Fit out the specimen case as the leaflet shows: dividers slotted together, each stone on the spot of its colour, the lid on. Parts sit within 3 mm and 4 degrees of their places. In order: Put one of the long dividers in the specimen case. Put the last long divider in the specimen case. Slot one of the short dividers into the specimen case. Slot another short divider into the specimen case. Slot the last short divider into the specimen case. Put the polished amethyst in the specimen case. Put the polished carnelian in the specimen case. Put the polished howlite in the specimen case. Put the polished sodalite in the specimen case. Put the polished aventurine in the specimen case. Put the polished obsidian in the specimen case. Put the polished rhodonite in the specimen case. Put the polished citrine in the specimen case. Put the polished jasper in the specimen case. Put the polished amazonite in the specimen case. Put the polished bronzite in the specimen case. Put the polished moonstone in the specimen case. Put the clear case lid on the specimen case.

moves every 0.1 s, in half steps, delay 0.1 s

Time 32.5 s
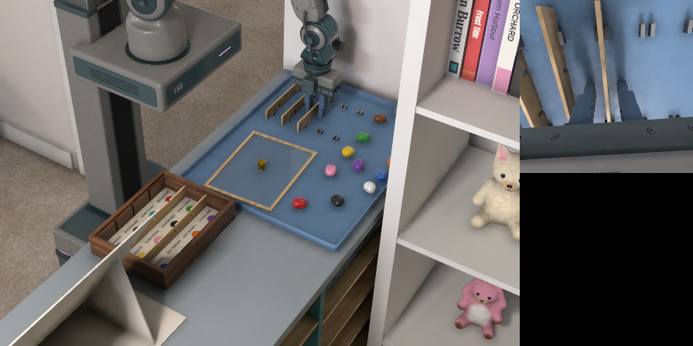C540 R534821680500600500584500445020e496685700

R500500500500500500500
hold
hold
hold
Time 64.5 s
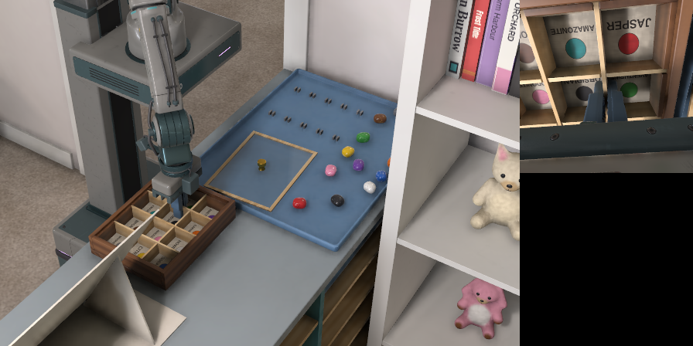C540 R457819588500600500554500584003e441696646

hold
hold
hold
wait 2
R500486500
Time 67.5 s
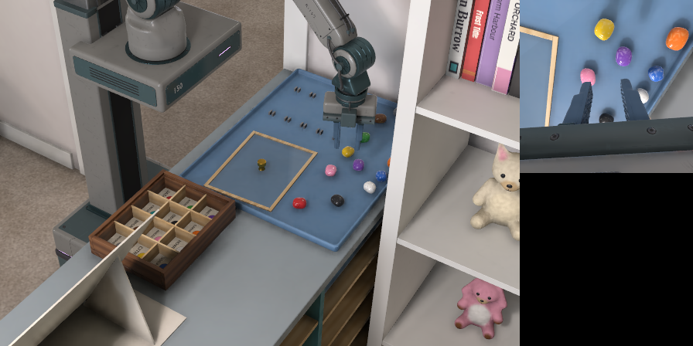C540 R553805628500600500598500482034e496697676

R530520514500504500500
R511514504
hold
hold
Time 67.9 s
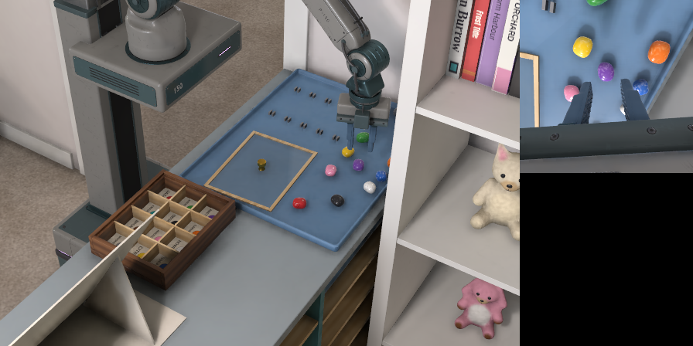C540 R556807629500600500598500481034e500700676

hold
R498516500500496500500
R498534500500492500500
R498552500500492500500
R500556500500492500500
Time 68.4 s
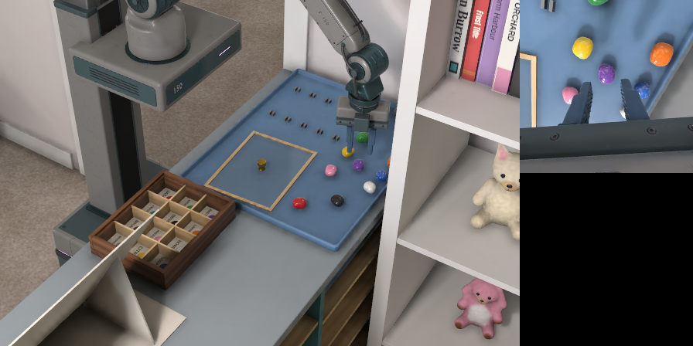C540 R556812629500600500599500484034e501703675

R500550502
R502534500
R500516500
hold
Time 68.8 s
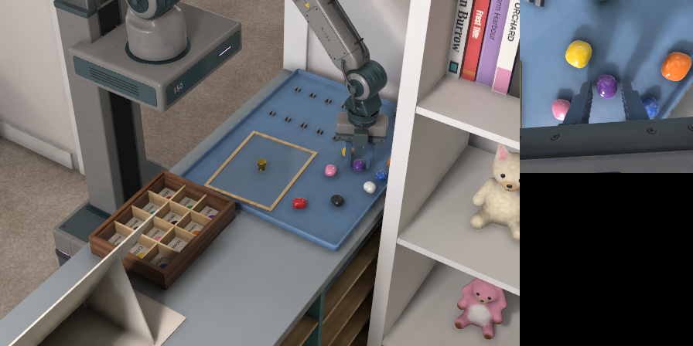C540 R556821629500600500599500487034e503707673

hold
R500500500500500500486
hold
hold
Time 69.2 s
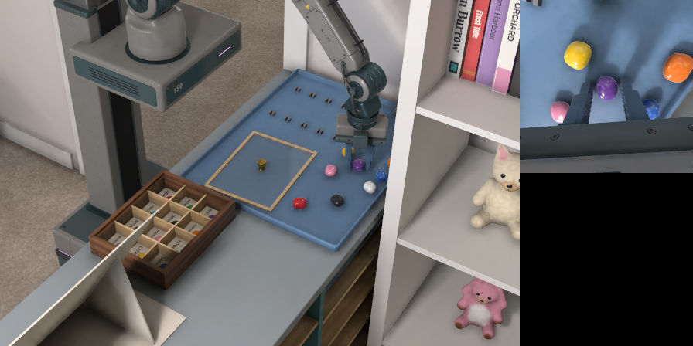C540 R555821629500600500599500487024e503707673

R500500500500500500494
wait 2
R500496500500500500507
R500488500
R500478500
R498468500
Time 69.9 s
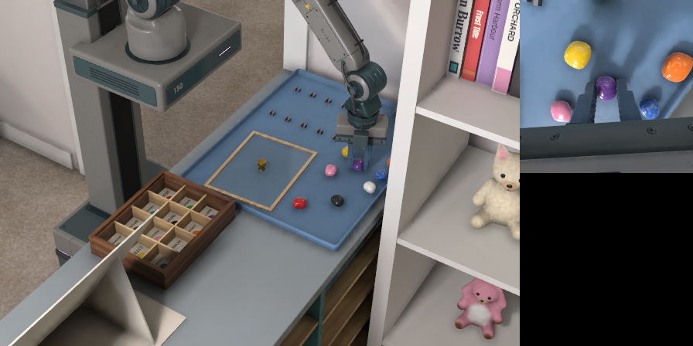C540 R555819629500600500599500487024e502706674

R483448491500502500500
R465430481500506500500
R437432468500510500500
R418452457500514500500
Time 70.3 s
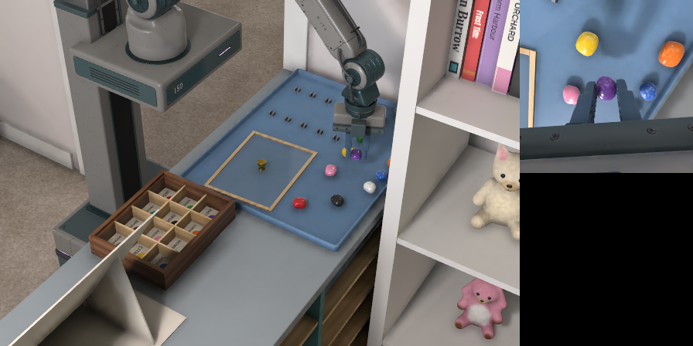C540 R551808627500600500599500484024e496697675

R405472450502516500500
R404484448502516500500
R404492448500516500500
R401496450500516502500
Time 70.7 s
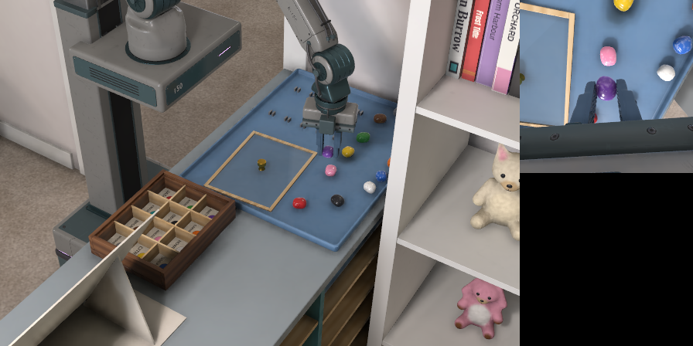C540 R532803617500600500597500474024e486691671

R401498450500516502500
R402500448500514502500
R402500448500514500500
R402500448500516500500
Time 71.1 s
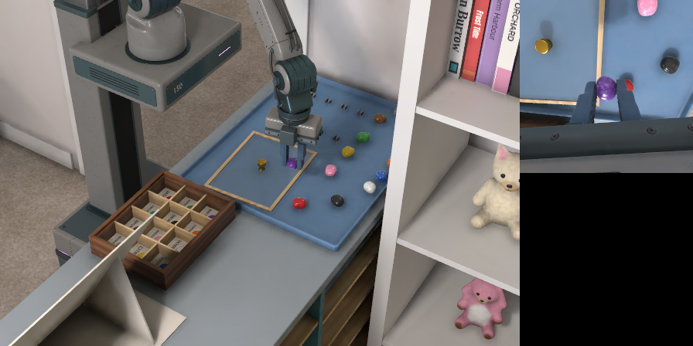C540 R512803607500600500593500464024e478689666

R401500450500516500500
R403502450500516502500
R402502448500516502500
R404504448500514500500
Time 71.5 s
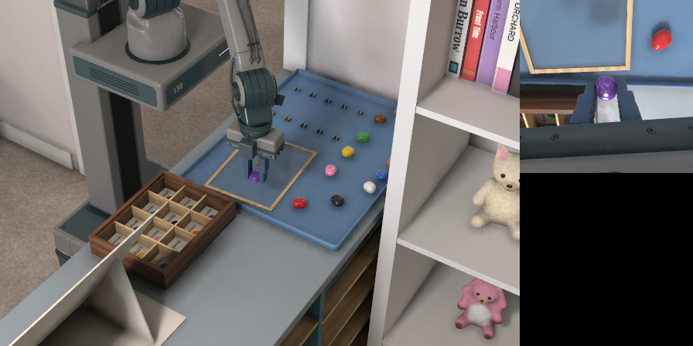C540 R490803595499600500588501452024e470689661

R411508454500512500500
R425512462500508500500
R450516475
R470516485
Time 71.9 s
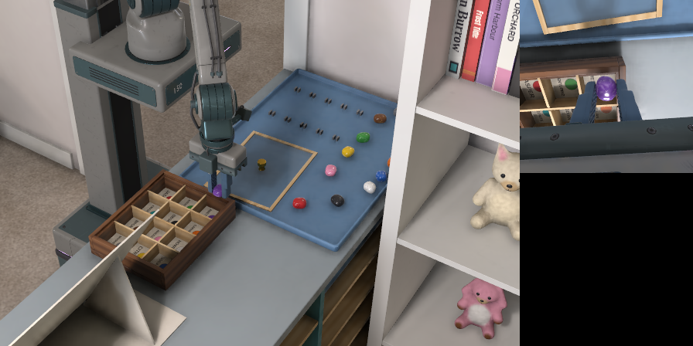C540 R474805587500600501585501447024e464692655

R487510494
hold
hold
hold
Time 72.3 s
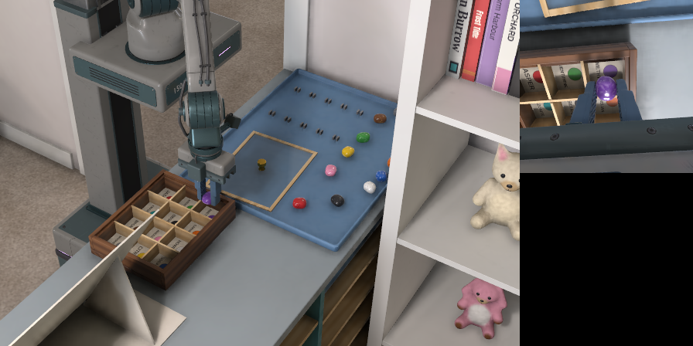C540 R473806586500600500585501447024e463693654

hold
R498508500
R498518500
R498532500e495514485
R500538500
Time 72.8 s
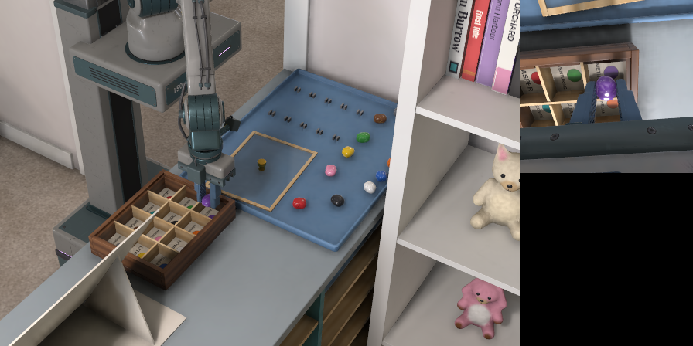C540 R473811586499600501585501447024e463694652

R500540500
R500536500
R500526500
R500518502
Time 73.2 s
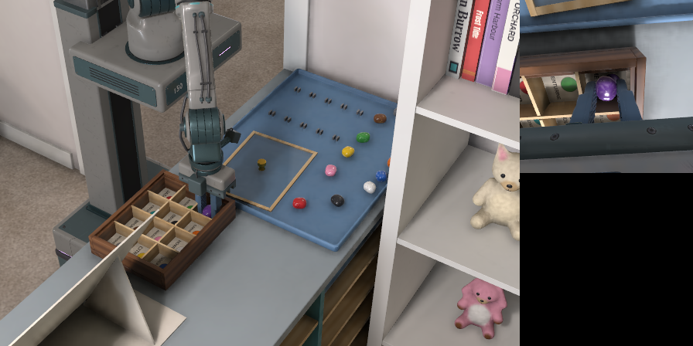C540 R473817586499600501585501447024e463698649

hold
R500502500
hold
hold
R500500500500502500510
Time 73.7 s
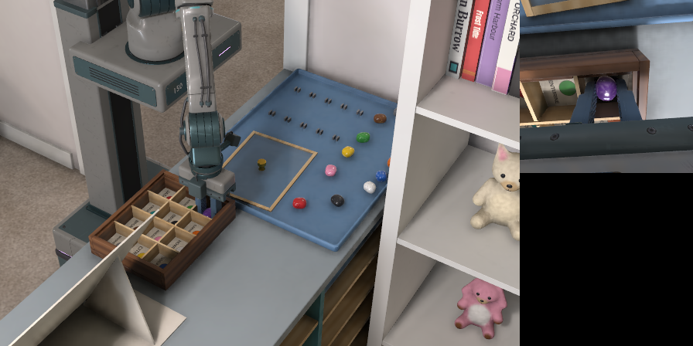C540 R472818586500600501585501447024e463698648

R500500500500502500504
hold
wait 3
R500488500
R500472500
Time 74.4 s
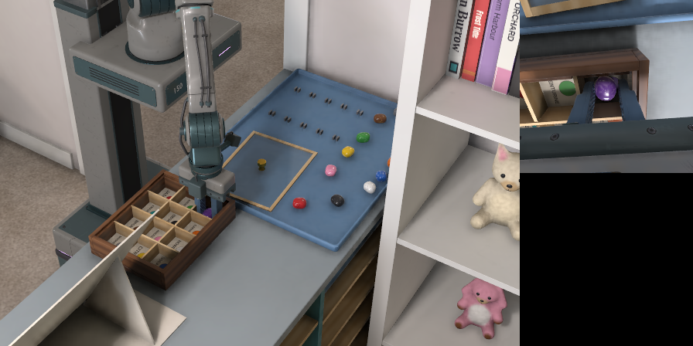C540 R472818586500600501584501446028e463698649

R500452500
R506440503500498500509
R532440514
R564450530500498498500
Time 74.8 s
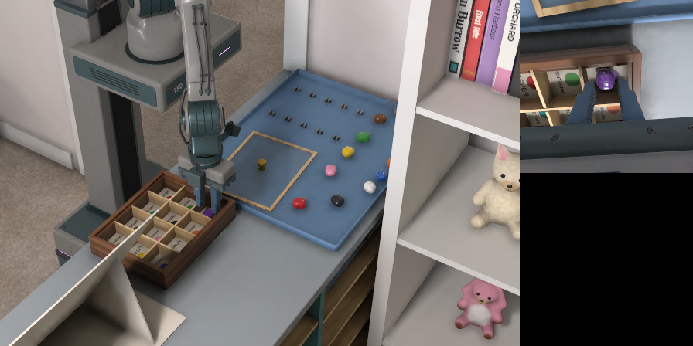C540 R475807587500600500585500447037e463692654

R590470541500496498500
R600482544498494498500
R606492545499494496500
R608496546499494496500
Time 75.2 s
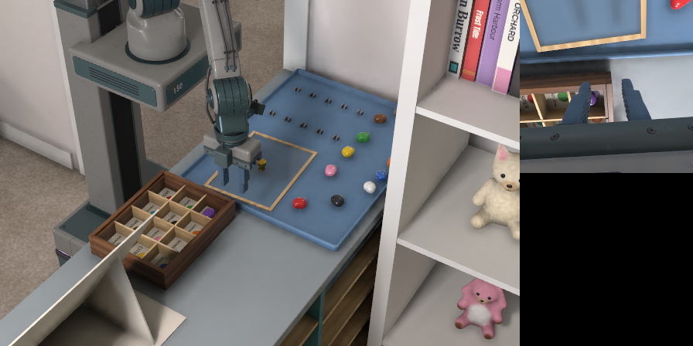C540 R491802595501600500586499449037e471689661

R606498545499494496500
R605500547499494496500
R605500547499494496500
R606500545499492496500
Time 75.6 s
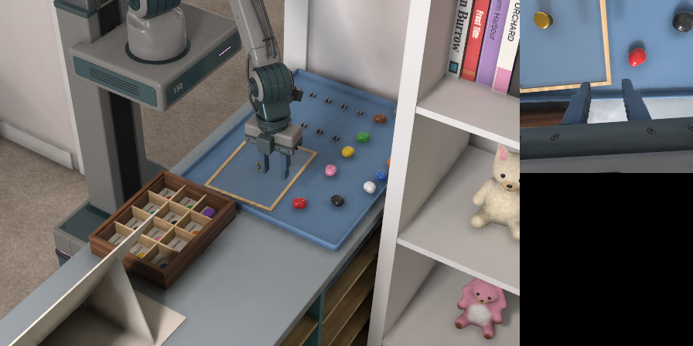C540 R513802604504600499588496453037e479690667

R604500545499492496500
R603500547499494496500
R605500547497494495500
R606500545497494495500
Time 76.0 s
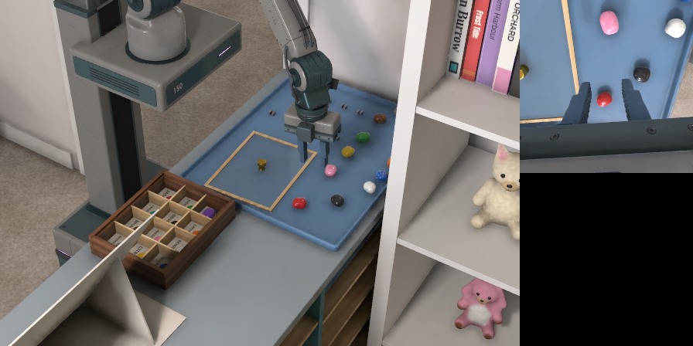C540 R534802613507600498590493457037e488692672

R604500545499494496500
R604502545499494496500
R605504547497492495500
R603508547
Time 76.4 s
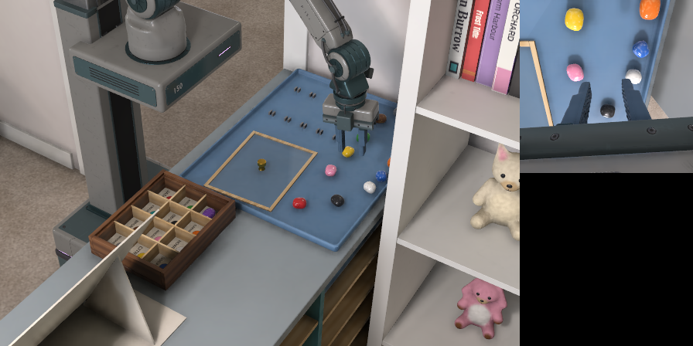C540 R555802623509599497592490461037e498698677

R592514541498494498500
R579522535
R553524524
R528522513
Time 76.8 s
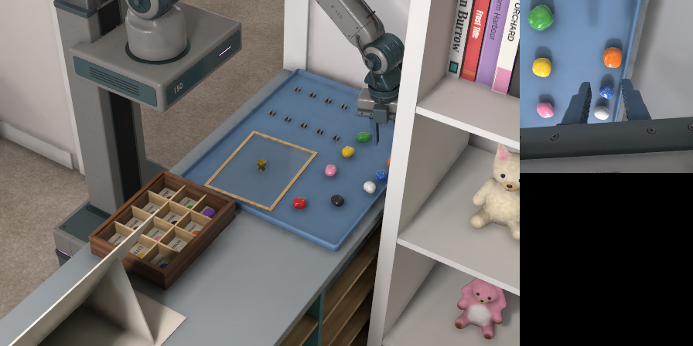C540 R574806631510599496593489465037e506706680

R509514504
hold
hold
hold
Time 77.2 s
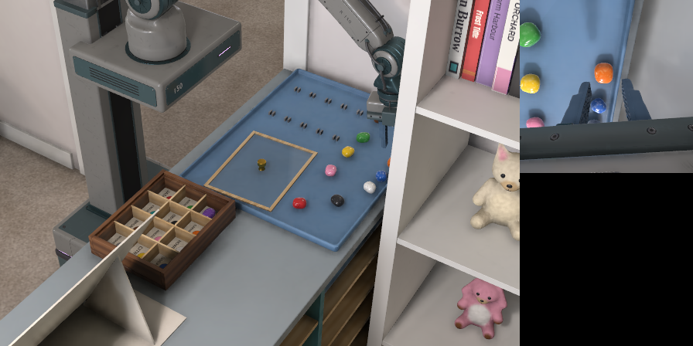C540 R576808632511599496593488465037e507707680

R500514498500506498500
R500530498500514500500
R500542500500516500500
R502542500500514500500
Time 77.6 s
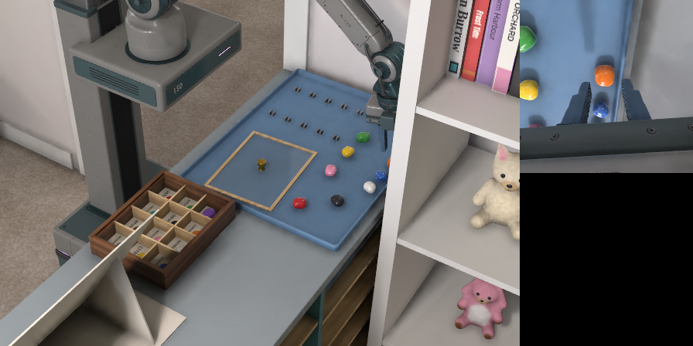C540 R576814632511599495590488457037e509710680

R498536500
R498528500
R493514503
R486506508
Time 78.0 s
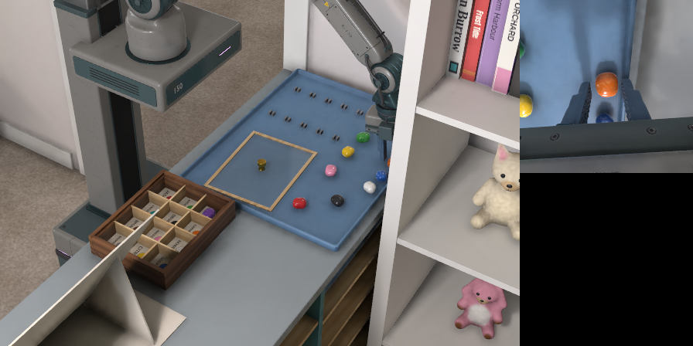C540 R575819632511599495589488455037e510712679

R482502509
R482500509
R493500503
R502500498
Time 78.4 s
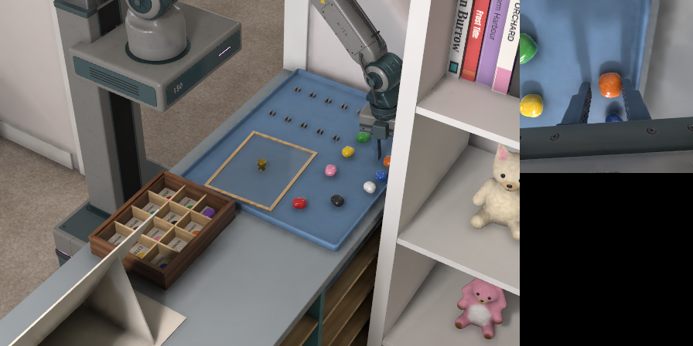C540 R573819633511599495589488455037e509710680

R505502497
R502500498
hold
hold
R502502498506500511497
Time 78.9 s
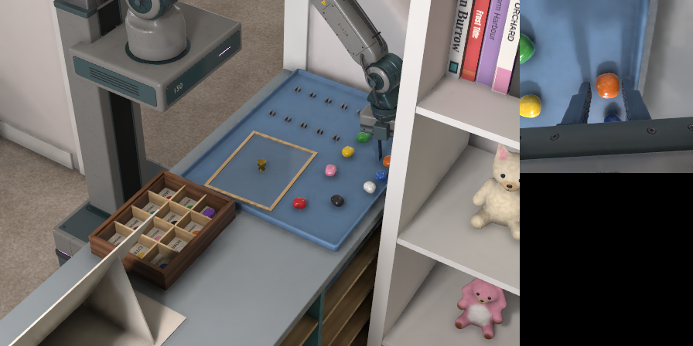C540 R573819633511599495589488455037e510711680

R505504497510502522500
R505506497509502518500
R502508500
R498504502
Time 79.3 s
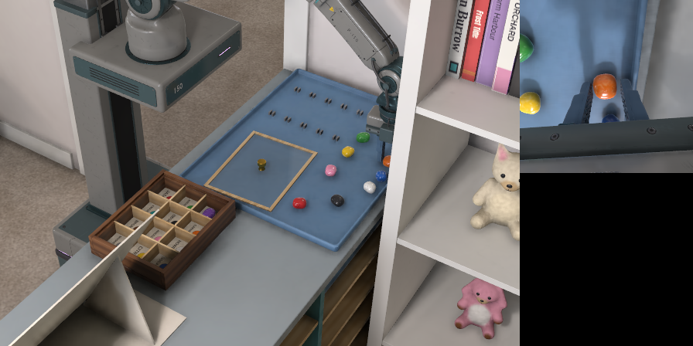C540 R574820632500600500589500454034e513718679

R500506502
R500504500
hold
R500500500500500500490
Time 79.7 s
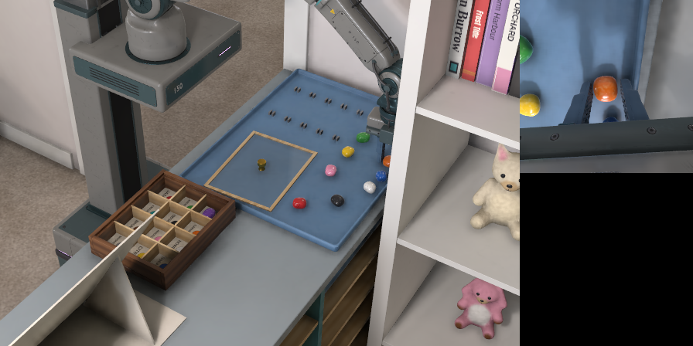C540 R574821633501600500589499454034e513718679

R500500500
hold
hold
R500500500500500500494
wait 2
R500494500500500500507
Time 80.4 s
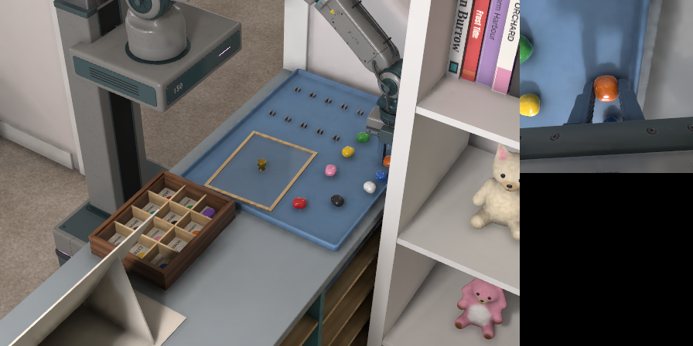C540 R574821632500600500589500454027e513718679

R500488500
R500478500
R496470499
R481446491
